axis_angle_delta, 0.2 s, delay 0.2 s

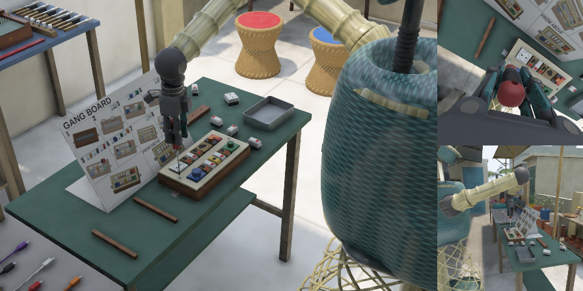R 622 74 1010, 0 0 -100, 15 -99 0, 30. Base. Camera -111 1146 1905, 39 -71 -59, -88 -47 -2

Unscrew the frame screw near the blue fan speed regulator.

position: 0.1 0.0 0.1; rotation: 0.00 0.00 -1.00 48.9; gripper: 0.0
base: 0.0 0.0 0.0
